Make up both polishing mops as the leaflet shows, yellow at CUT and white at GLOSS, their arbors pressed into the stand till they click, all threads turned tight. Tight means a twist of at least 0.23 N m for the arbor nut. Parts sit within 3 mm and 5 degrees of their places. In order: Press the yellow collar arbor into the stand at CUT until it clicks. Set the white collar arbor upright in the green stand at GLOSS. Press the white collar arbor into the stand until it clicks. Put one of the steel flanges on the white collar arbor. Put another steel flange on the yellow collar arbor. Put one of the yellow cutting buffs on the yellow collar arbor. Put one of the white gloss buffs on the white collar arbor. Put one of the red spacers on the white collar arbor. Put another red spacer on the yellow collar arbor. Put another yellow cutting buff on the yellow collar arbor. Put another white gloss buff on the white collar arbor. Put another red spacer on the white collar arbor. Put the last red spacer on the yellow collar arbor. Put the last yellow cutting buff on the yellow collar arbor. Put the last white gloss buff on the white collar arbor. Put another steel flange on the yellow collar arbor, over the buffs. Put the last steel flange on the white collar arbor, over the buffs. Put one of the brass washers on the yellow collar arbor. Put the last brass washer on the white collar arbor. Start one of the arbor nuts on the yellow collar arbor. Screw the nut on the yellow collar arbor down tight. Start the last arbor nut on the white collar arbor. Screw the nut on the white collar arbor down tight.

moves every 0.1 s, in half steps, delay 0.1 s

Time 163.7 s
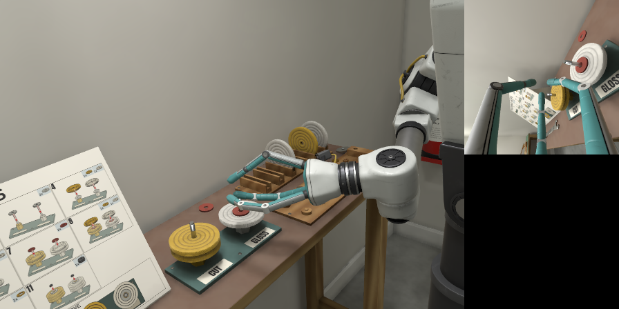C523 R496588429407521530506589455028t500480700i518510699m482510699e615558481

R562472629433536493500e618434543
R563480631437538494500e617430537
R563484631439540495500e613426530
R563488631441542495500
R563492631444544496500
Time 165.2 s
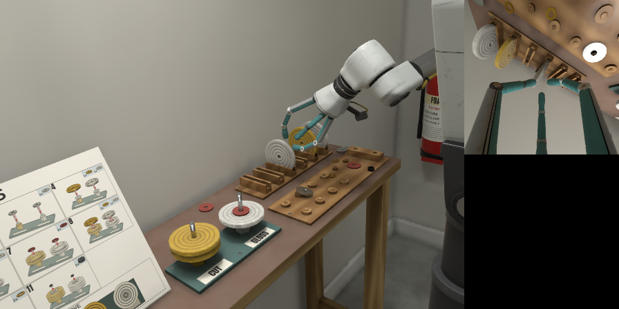C523 R533597498449573546432500426028t500480700i518510699m482510699e654530490

R498504500
hold
R500498498500500500500
hold
R496502501
R489514507
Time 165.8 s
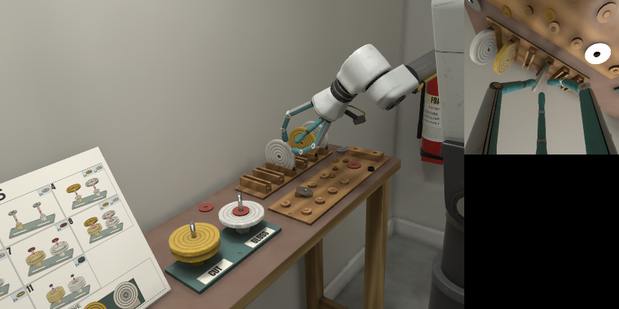C523 R532598499450573547431499427028t500480700i518510699m482510699e653530490

R482522512t500502499i498499499m502499499
R481526515t500508498i491495497m509495497
R482522512t500505500i496498500m504498500
R486518509i498499501
R491512506t500497501i499499502m500500502
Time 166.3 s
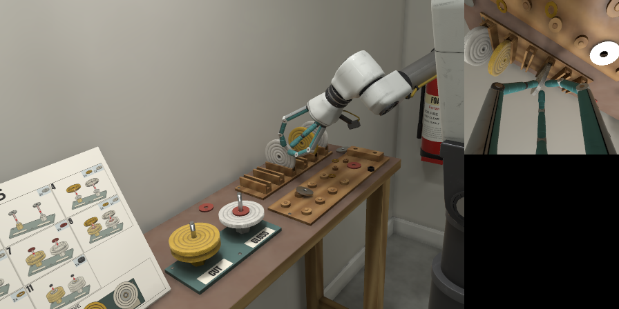C523 R530602502450573547431499427015t500486698i512507698m488507698e651532490

R493508504i497498501m503498501
Ri496498500
Ri495497500m504497500
Ri495497500m505497500
Ri496497500
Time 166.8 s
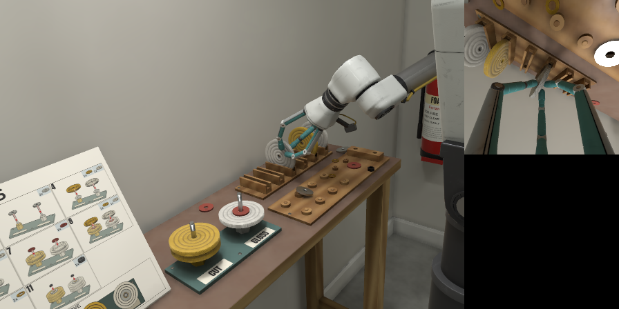C523 R528604503450573547431499427013t500483699i509505700m490506700e650533490

Ri495497500m505497500
Rt500501500i498498499m502499499
Rt500508497i490494495m509495495
Rt500515495i482490491m517490491
R500496498t500518493i478487488m521488489
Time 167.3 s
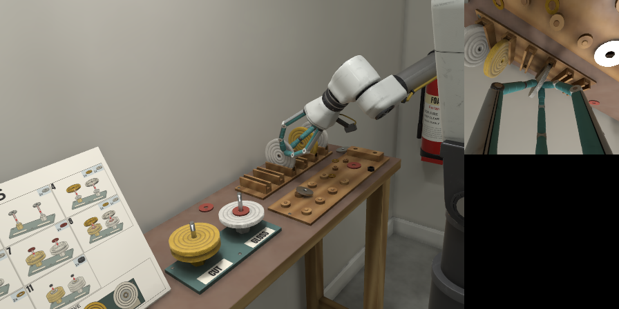C523 R528604503450573547431499427005t500483699i505503699m495503699e650533490

R500490498t500517494
R500482498i479488489
R500468498
R499454496
R498434492504494499500e510466510
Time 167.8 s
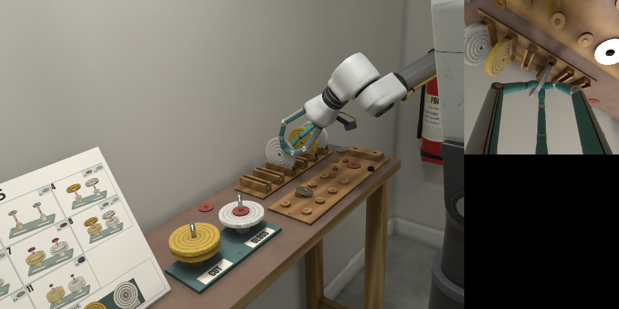C523 R528601503450573546431499427004t500485698i504503699m496503698e650532491

R496418482512484499500e517460511
R486420448534458498500
R475434409555432500500
R465458375573418498500
R460476359584416499500
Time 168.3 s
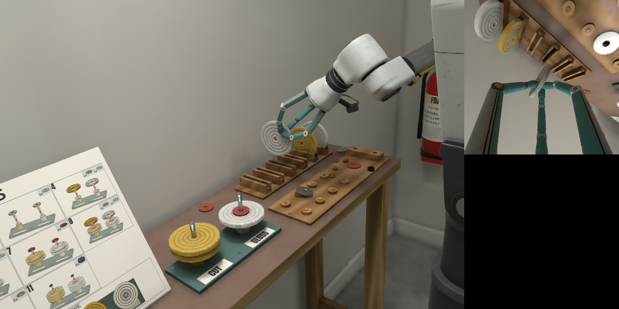C523 R525587495440565546450515414004t500485698i504503699m496503698e652529491

R456492352590420500500
R454504350595424503500e468558485
R453512349599430504500e449564485
R453520349604436507500e435568484
R452530349608444508500e421576477
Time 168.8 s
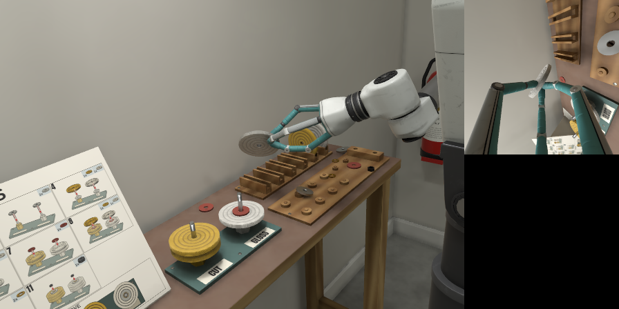C523 R516585470418540541492563423004t500485698i504503699m496503698e647539489

R453540355611452512500e409578471
R458556370609460512500e408576465
R466568393600468514500e416566466
R478564429570480511500e440548472
R489550461
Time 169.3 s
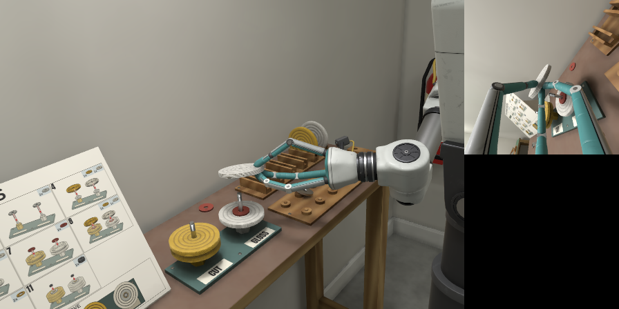C523 R506592442405507530503599486004t500485698i504503699m496503698e629555483

R496528484
hold
hold
hold
hold
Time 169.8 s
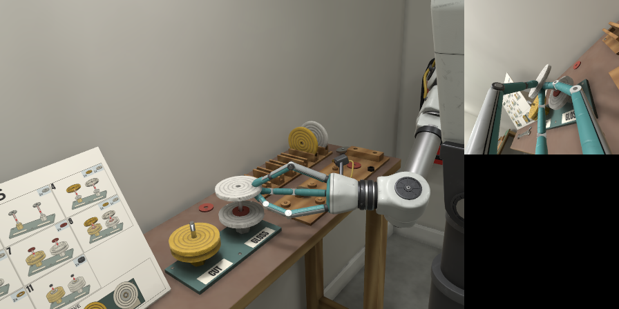C523 R505598437403499526500600502004t500485698i504503699m496503698e624559480

hold
R498504498
R498510498
R498514498
R500514498
R500512498
R500510498
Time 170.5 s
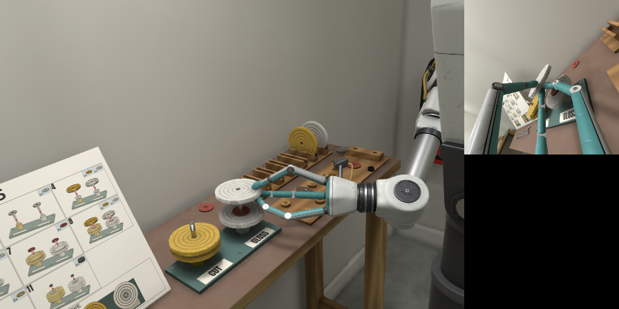C523 R504600438403500526500600502004t500485698i504503699m496503698e624559480

hold
hold
hold
hold
R499518496
R499536496t500512497i484491493m515491493
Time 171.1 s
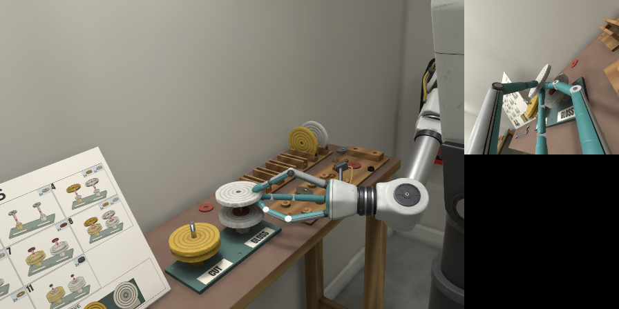C523 R505602438403500526500600502004t500485698i504503699m496503698e624560479

R500540498t500504499i495497498m505497498
R500528498t500499500i501500500m499500500
Rt500499500i501501500m499501500
Rt500499500i501501500m499501500
Ri502502500m498502500
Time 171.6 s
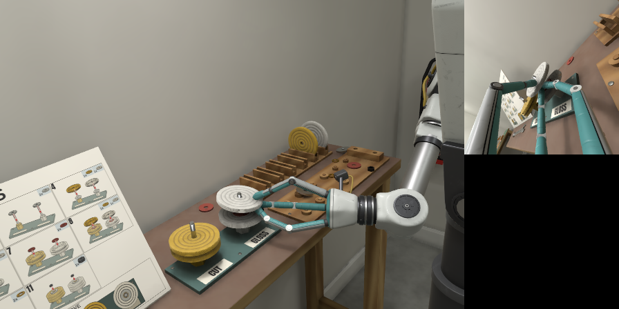C523 R505607438403499526500600502009t500480699i506503699m494503699e623562477

Rt500499499i503502500m497502500
hold
hold
R498500498
hold
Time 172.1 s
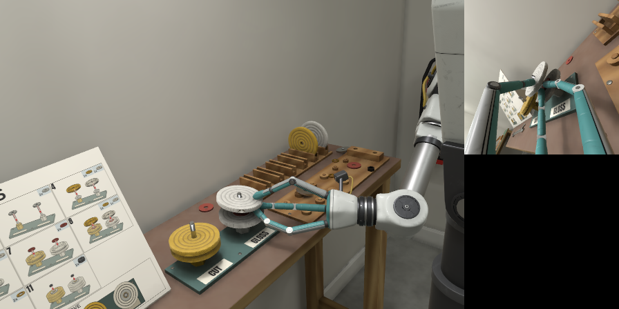C523 R505607438403499526500600502015t500478698i509505699m491505699e623562477

R503500497t500502500
R519498492
R538498494493500497500t500497500i507504500m491505500e525486511
R555494508475500491500t500489500i515508500m485509500
R567490534453502484500t500486500i515508500m486508500
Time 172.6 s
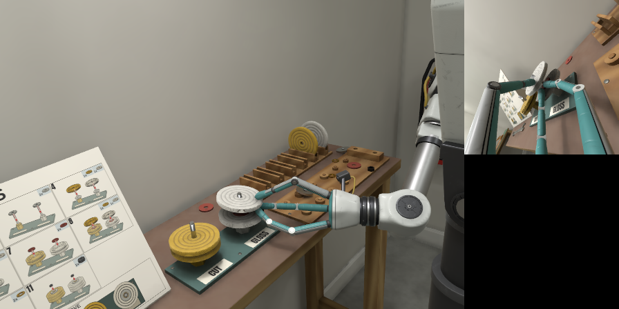C523 R508608437403501526501600500023t500476698i512508699m487508699e626561478

R572484566429508475500t500492501m492505501
R576480590411514469500t500500501e623380556
R577476606400522467500t500504500e630362550
R579476611398530466500t500505500e631354536
R579476611402538465500
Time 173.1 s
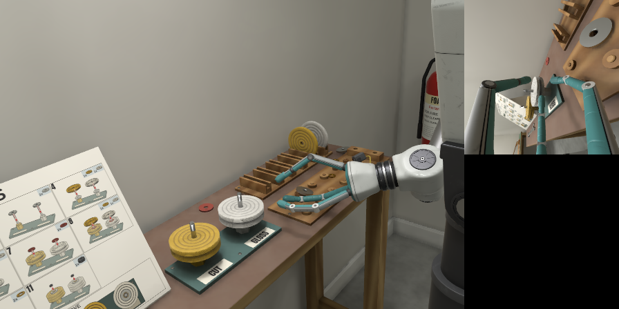C523 R523607453408532525516585450047t500468699i525514699m475514700e648539488

R575476606408542463500
R567478596419544467500
R558482585429544469500
R552486576440544472500
R548488569447542473500
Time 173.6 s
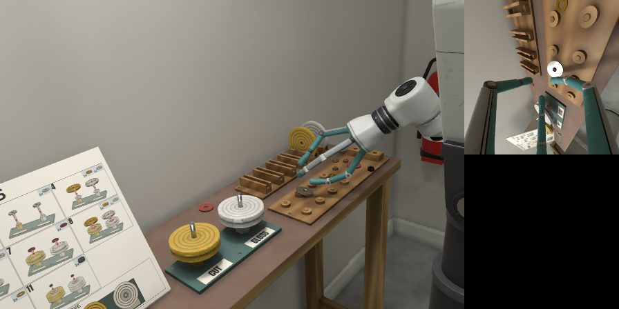C523 R538606473426565520509538408045t500471699i525514699m475514700e666517488

R548490565451542474500
R547492563455544473500
R547494563457546471500
R549496563458548468500
R554498566460552466500e498454509
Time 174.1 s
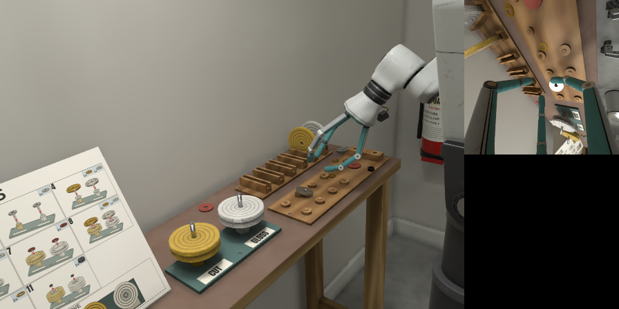C523 R547606485443580515487510401045t500471699i525514699m475514700e669509488

R559500571459560462500
R569504579457572456500
R576510581458586450500
R588524572461596443500
R587536556466596442500
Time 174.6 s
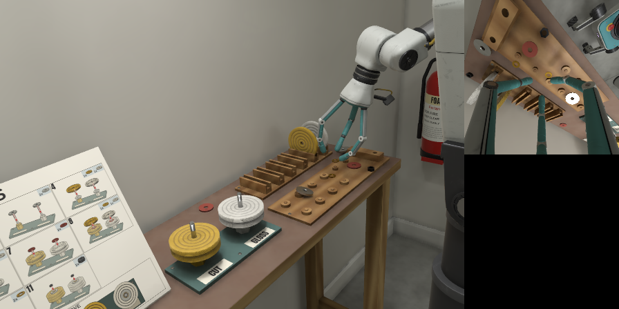C523 R563608502474596507441490420045t500471699i525514699m475514700e664501492

R565542533478570456500
R538538512488540472500
R516526498
hold
R503504495502502498500
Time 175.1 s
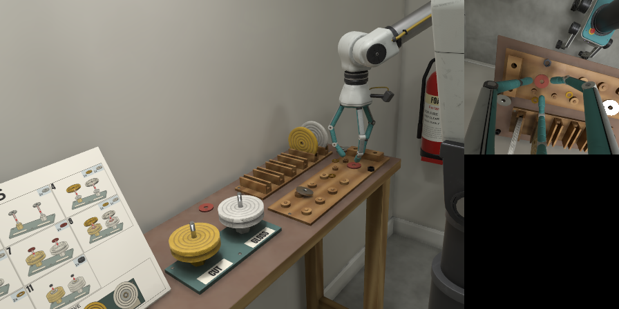C523 R575616507499600499414499449045t500471699i525514699m475514700e657502496

hold
hold
hold
R497506497
R497516497e493498504
